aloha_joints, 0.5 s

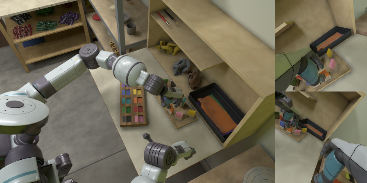R joints 145 72 -84 114 -101 81 -137, 714 -361 148, 0 0 -100, 100 0 0, 74, tips 21 10 153, 30 105 154, 5 106 155. L joints 136 20 -85 86 63 -83 66, 877 -74 81, 1 1 -100, -100 2 -1, 20, tips 21 -40 153, 30 -79 154, 6 -81 154. Torso joints 255. Base. Camera 418 -595 1088, 26 55 -80, 90 -43 0
[2.372, 0.342, -1.487, 1.507, 1.106, -1.447, 1.151, 0.17, 0.021, -0.040, 0.153, 0.030, -0.079, 0.154, 0.006, -0.081, 0.154, 2.537, 1.248, -1.473, 1.992, -1.757, 1.414, -2.386, 0.62, 0.021, 0.010, 0.153, 0.030, 0.105, 0.154, 0.005, 0.106, 0.155, 0.255, 0.000, 0.000, 0.000]

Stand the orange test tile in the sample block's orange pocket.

[2.347, 0.345, -1.493, 1.520, 1.082, -1.436, 1.166, 0.12, 0.022, -0.045, 0.152, 0.030, -0.076, 0.153, 0.006, -0.078, 0.154, 2.537, 1.249, -1.473, 1.992, -1.757, 1.414, -2.387, 0.63, 0.021, 0.010, 0.153, 0.030, 0.105, 0.154, 0.005, 0.106, 0.155, 0.255, 0.000, 0.000, 0.000]
